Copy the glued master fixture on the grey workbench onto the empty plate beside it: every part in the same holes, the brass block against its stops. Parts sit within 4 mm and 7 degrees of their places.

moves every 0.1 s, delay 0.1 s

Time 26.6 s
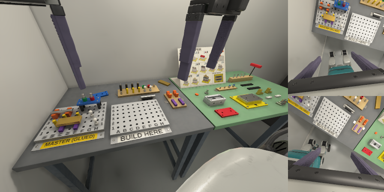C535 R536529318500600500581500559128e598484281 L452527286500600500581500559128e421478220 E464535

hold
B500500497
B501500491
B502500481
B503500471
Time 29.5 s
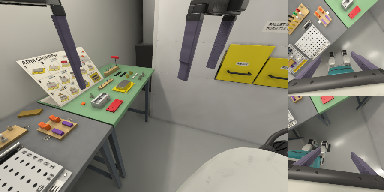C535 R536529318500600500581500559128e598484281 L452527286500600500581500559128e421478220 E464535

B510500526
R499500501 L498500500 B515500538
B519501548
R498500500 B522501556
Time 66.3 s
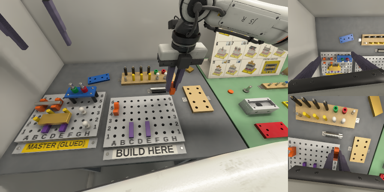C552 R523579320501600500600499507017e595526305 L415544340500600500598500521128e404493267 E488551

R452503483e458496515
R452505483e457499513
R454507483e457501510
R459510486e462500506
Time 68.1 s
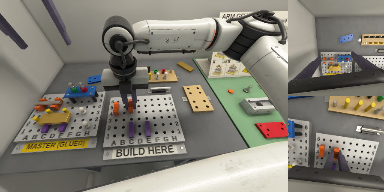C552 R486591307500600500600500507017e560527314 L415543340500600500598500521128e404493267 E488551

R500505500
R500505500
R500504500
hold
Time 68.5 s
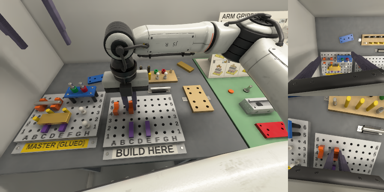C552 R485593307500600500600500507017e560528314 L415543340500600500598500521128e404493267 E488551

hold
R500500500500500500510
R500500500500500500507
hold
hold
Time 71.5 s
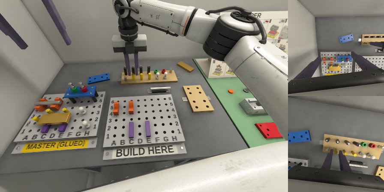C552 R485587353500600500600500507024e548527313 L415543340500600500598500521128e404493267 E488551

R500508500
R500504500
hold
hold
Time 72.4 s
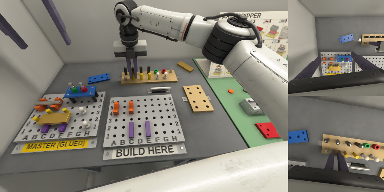C552 R485591353500600500600500507013e548529314 L415543340500600500598500521128e404493267 E488551

hold
R500497500
R500491500
R499484499
R499478498
R499475490
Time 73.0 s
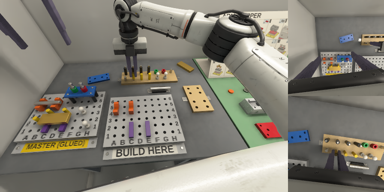C552 R485588353500600500600500507013e548527313 L415543340500600500598500521128e404493267 E488551

R498477475
R498482462
R496487453
R496491449
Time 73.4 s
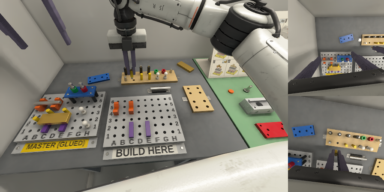C552 R484578343500600501600500507013e552522313 L415543340500600500598500521128e404493267 E488551

R496494447
R495497446e505493499
R495500446e500494499
R495503446
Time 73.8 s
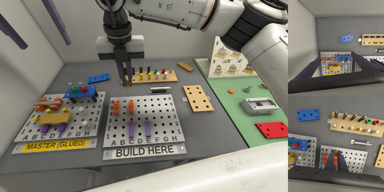C552 R482575321500600501600500507013e556520313 L415543340500600500598500521128e404493267 E488551

R495505447
R496508451
R496511457
R497515467
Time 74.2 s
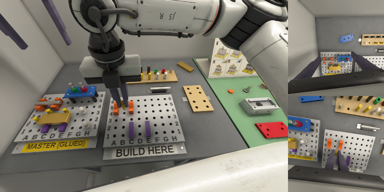C552 R480577298500600501600500507013e553519313 L415543340500600500598500521128e404493267 E488551

R498518479
R499516489
R499512496
R500507499
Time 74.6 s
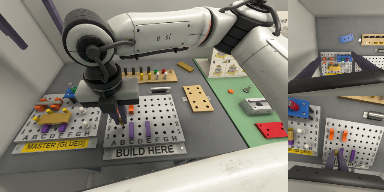C552 R479584288500600500600500507013e550522313 L415543340500600500598500521128e404493267 E488551

hold
hold
hold
R500501501
R500504501
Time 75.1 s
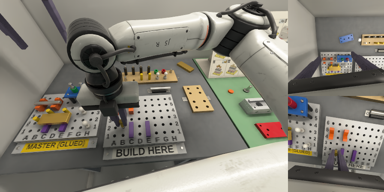C552 R479586287500600500600500507013e550523313 L415543340500600500598500521128e404493267 E488551

R500505500
R500505500
R500506500
R500506500
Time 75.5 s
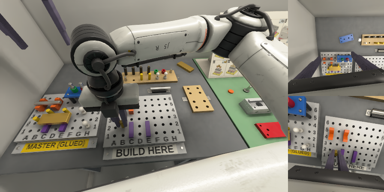C552 R479588288500600500600500507013e550524313 L415543340500600500598500521128e404493267 E488551

R500505500
hold
hold
R500501500500500500510
R500501500500500500508
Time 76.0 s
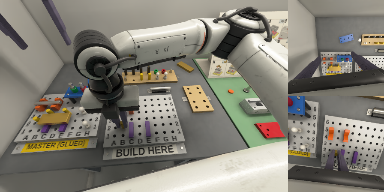C552 R479590288500600500600500507013e550525314 L415543340500600500598500521128e404493267 E488551

hold
hold
R500498500
R500492500500500500504
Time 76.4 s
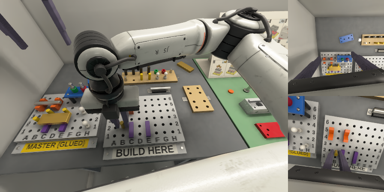C552 R479590288500600500600500507021e550525313 L415543340500600500598500521128e404493267 E488551

R500484501
R501472503
R502464509
R505465523
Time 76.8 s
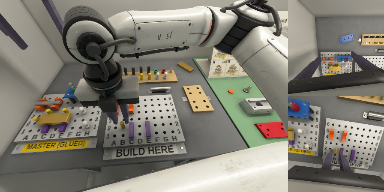C552 R480581289500600500600500507025e550522313 L415543340500600500598500521128e404493267 E488551

R509471537
R512481547
R512490551
R512497552
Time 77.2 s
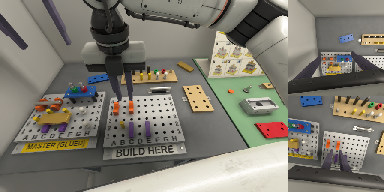C552 R484570306500600499600500507025e556517313 L415543340500600500598500521128e404493267 E488551

R513502553
R513506553
R513510552
R512512551
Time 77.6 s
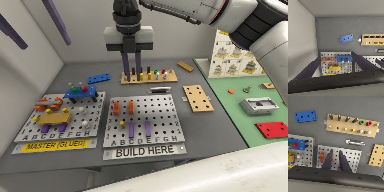C552 R489571329500600499600500507025e560520313 L415543340500600500598500521128e404493267 E488551

R511514549
R510515542
R508516534
R505516524
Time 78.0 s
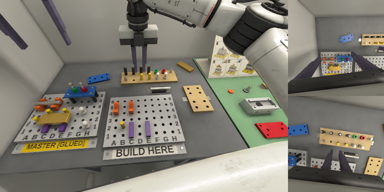C552 R494577348500600499600500507025e559523314 L415543340500600500598500521128e404493267 E488551

R502516515
R500513507
R500508502
R500504500
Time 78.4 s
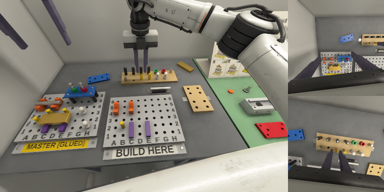C552 R495583354500600500600500507025e558526314 L415543340500600500598500521128e404493267 E488551

hold
R500500500
hold
R500501500
R500505500
R500511500
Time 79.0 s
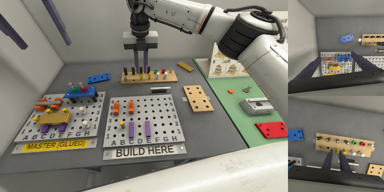C552 R495584354500600500600500507025e558526314 L415543340500600500598500521128e404493267 E488551

R500515500
R500516500
R500512500
R500507500
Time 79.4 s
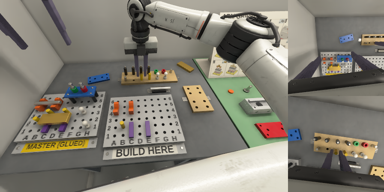C552 R495589354500600500600500507025e558529314 L415543340500600500598500521128e404493267 E488551

R500503500
hold
R500500500500500500475
hold
hold
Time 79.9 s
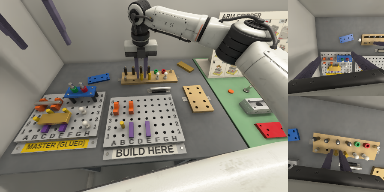C552 R495591354500600500600500507025e559530314 L415543340500600500598500521128e404493267 E488551

hold
hold
hold
hold
R500496500
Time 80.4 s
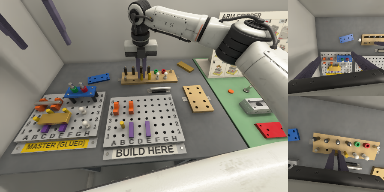C552 R495591354500600500600500507013e559530314 L415543340500600500598500521128e404493267 E488551

R500490500
R500482499
R499476497
R497474486
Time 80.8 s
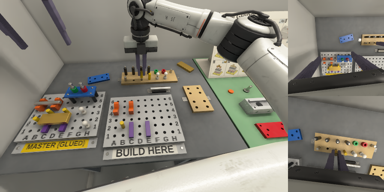C552 R495586354500600500600500507013e559528314 L415543340500600500598500521128e404493267 E488551

R496475473
R495479462e511487498
R493483454e510488498
R492487449
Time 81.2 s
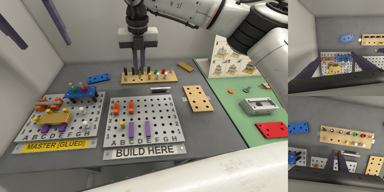C552 R493576341500600501600500507013e561523314 L415544340500600500598500521128e404494267 E488551

R492490448
R492495448
R492498448
R492502448
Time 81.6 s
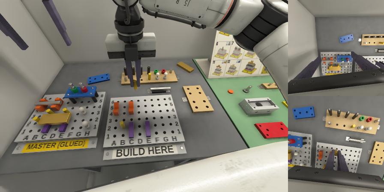C552 R490573318500600501600500507013e563520313 L415544340500600500598500521128e404493267 E488551

R492506450
R493513459
R495520469
R497523482
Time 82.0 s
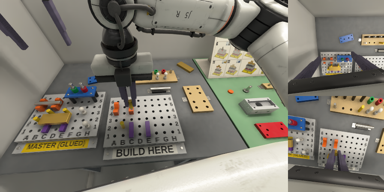C552 R487577299500600501600500507013e560520313 L415544340500600500598500521128e404494267 E488551

R498523493
R500519498
R500512500
R500505501
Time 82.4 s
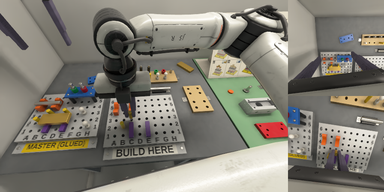C552 R486586295500600500600500507013e558525314 L415544340500600500598500521128e404493267 E488551

R500502501
hold
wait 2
R500501500
R500504500
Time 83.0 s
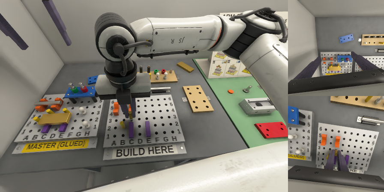C552 R486587296500600500600500507013e559526314 L415544340500600500598500521128e404493267 E488551

R500506500
R500506500
R500505500
R500505500
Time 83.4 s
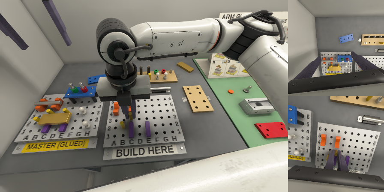C552 R486589296500600500600500507013e559527314 L415544340500600500598500521128e404493267 E488551

R500504500
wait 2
R500501500500500500510
R500501500500500500508
hold
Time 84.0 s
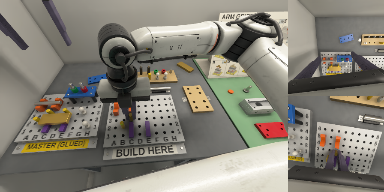C552 R486590296500600500600500507013e559528314 L415544340500600500598500521128e404493267 E488551

hold
hold
hold
R500497499500500500504e502495500
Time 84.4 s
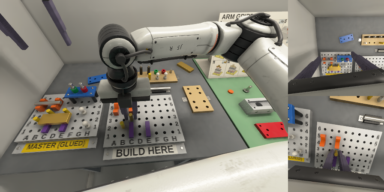C552 R486591296500600500600500507021e559528314 L415544340500600500598500521128e404493267 E488551

R500492499
R500485501
R501476503
R503472511
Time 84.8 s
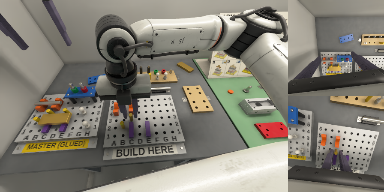C552 R486586296500600500600500507025e559525314 L415544340500600500598500521128e404494267 E488551

R508474524
R512480535
R514486543
R515492547
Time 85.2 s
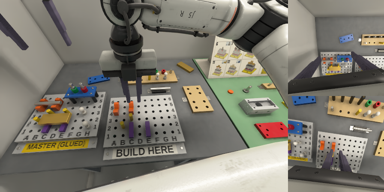C552 R490575308500600500600500507025e563521313 L415544340500600500598500521128e404494267 E488551

R516497548
R516501548
R516503548
R516505547
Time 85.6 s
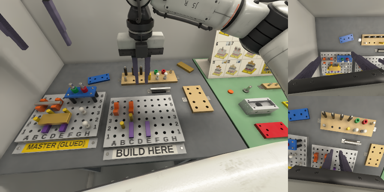C552 R497574329500600499600500507025e569522313 L415544340500600500598500521128e404494267 E488551

R515507546
R513509542
R511510535
R508511527
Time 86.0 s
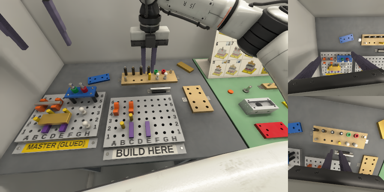C552 R504577348500600499600500507025e569524313 L415544340500600500598500521128e404493267 E488551

R505513518
R502513510
R501510504
R500506501
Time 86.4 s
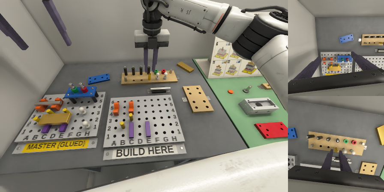C552 R506583355500600500600500507025e567526314 L415544340500600500598500521128e404493267 E488551

R500503500
hold
hold
hold
R500504500
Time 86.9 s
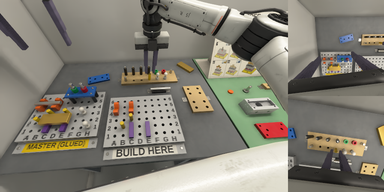C552 R506584355500600500600500507025e568527314 L415544340500600500598500521128e404494267 E488551

R500509500
R500515500
R500517500
R500514500
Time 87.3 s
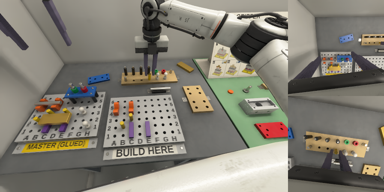C552 R506589355500600500600500507025e568529314 L415544340500600500598500521128e404494267 E488551

R500508500
hold
hold
R500500500500500500475
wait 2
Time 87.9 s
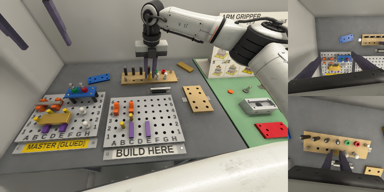C552 R506592355500600500600500507025e568531314 L415544340500600500598500521128e404494267 E488551

hold
hold
hold
R500499500
R500494500
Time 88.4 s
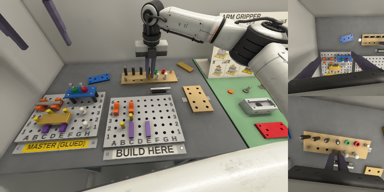C552 R506592355500600500600500507013e568531314 L415544340500600500598500521128e404494267 E488551

R500486499
R499473496
R499463490
R498463476
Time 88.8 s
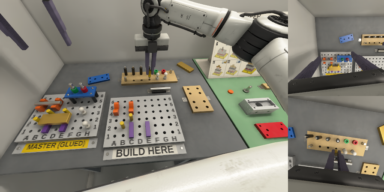C552 R506583353500600500600500507013e568528314 L415544340500600500598500521128e404494267 E488551

R497468462
R496478452e512488496
R496488447e515485494
R496497445e513484494
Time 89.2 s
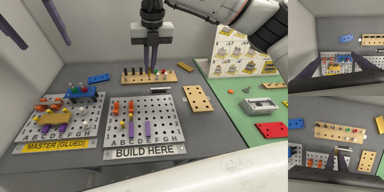C552 R504571336500600501600500507013e573521312 L415544340500600500598500521128e404493267 E488551

R496503445e509491496
R496510445e505499499
R496514447e502501500
R496518453
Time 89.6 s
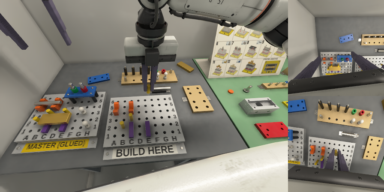C552 R503573312500600501600500507013e577517310 L415544340500600500598500521128e404494267 E488551

R497521461
R497523473 L500500500
R498522484
R499516493
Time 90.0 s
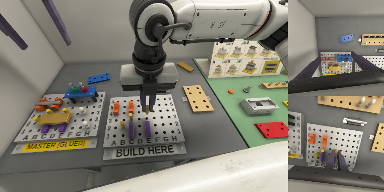C552 R501582298500600500600500507013e575519311 L415544340500600500598500521128e404493267 E488551

R500511498
hold
R500501500
hold
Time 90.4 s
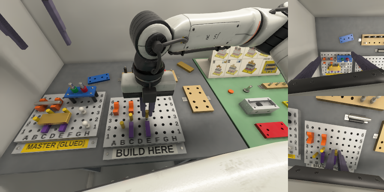C552 R501586297500600500600500507013e575522312 L415544340500600500598500521128e404493267 E488551

hold
R500500500
R500502500
R500505500
R500506500
R500506500
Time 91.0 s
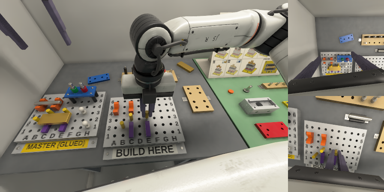C552 R501587297500600500600500507013e575522312 L415544340500600500598500521128e404493267 E488551

R500506500
R500505500
R500503500
hold
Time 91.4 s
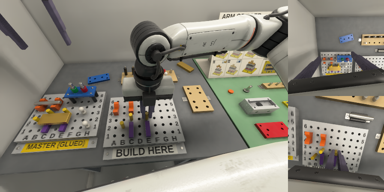C552 R501590297500600500600500507013e575524312 L415544340500600500598500521128e404493267 E488551

hold
R500501500500500500510
R500501500500500500508
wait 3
R500500500
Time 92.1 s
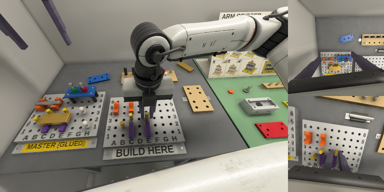C552 R501590297500600500600500507021e575524312 L415544340500600500598500521128e404493267 E488551

R500498500500500500508
R500493500
R500486501
R501477503
